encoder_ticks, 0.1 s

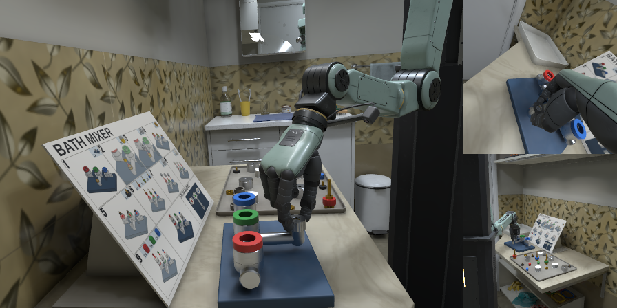R joints 16 8 95 4 -67 -5, 626 -120 85, 0 1 -100, 98 -18 0, 15, tips 19 32 148, 20 79 150, 8 54 76, -14 52 67. Torso joints 753. Base. Camera 1104 140 337, -75 -62 -23, -63 78 -7
2227,2143,3132,2091,1289,1986,15,19,32,148,20,79,150,8,54,76,-14,52,67,753,0,0,2048

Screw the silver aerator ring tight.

2180,2138,3140,1956,1274,2202,0,22,40,146,21,71,148,8,54,76,-14,52,67,753,0,0,2048
